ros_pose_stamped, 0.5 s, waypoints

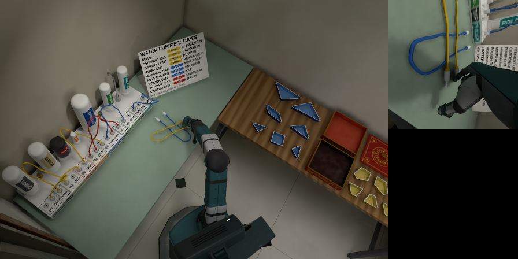R 580 -261 22, 6 -60 -80, 92 35 -19, 49, tips 15 3 124, 15 90 125, 6 43 74. Base. Camera -12 351 1580, 32 -33 -89, -56 -82 11
pose: {position: {x: 0.5799, y: -0.2606, z: 0.0218}, orientation: {x: 0.515, y: 0.796, z: -0.250, w: 0.197}}
gripper: {position: 0.0491}
thumb: {thumb_x: 0.0149, thumb_y: 0.0028, thumb_z: 0.1245}
index: {index_x: 0.0147, index_y: 0.0904, index_z: 0.1251}
middle: {middle_x: 0.0064, middle_y: 0.0433, middle_z: 0.0744}
base: {forward: 0.0000, left: 0.0000, turn_left: 0.000}

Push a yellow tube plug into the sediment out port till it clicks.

pose: {position: {x: 0.6117, y: -0.2585, z: 0.0321}, orientation: {x: 0.506, y: 0.802, z: -0.248, w: 0.199}}
gripper: {position: 0.0492}
thumb: {thumb_x: 0.0148, thumb_y: 0.0027, thumb_z: 0.1245}
index: {index_x: 0.0148, index_y: 0.0905, index_z: 0.1251}
middle: {middle_x: 0.0064, middle_y: 0.0437, middle_z: 0.0736}
base: {forward: -0.0001, left: 0.0000, turn_left: 0.000}
